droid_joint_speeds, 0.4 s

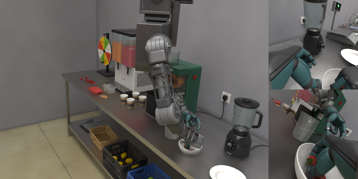R joints 15 29 -71 72 -66 37 76, 258 -21 43, -11 34 -94, -4 94 34, 26, tips 15 28 124, 24 69 125, 6 69 124, -10 40 61. L joints -25 30 -39 106 -42 -25 108, 294 76 128, 18 -57 -80, -97 -24 -4, 41, tips 15 -19 124, 24 -75 125, 6 -75 125, -10 -41 66. Torso joints 734. Base. Camera 157 -1507 941, -17 93 -34, 98 19 5

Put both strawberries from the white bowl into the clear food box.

[0.14, 0.42, -0.10, 0.67, -0.11, -0.09, 0.50, 0.78, 0.000, 0.003, 0.000, 0.000, -0.003, 0.001, 0.000, -0.002, 0.001, 0.000, 0.003, -0.006, 0.00, 0.00, 0.00, 0.00, 0.00, 0.00, 0.00, 0.57, 0.000, 0.000, 0.000, 0.000, 0.000, 0.000, 0.000, 0.000, 0.000, 0.000, 0.000, 0.000, 0.000, 0.000, 0.000, 0.000]
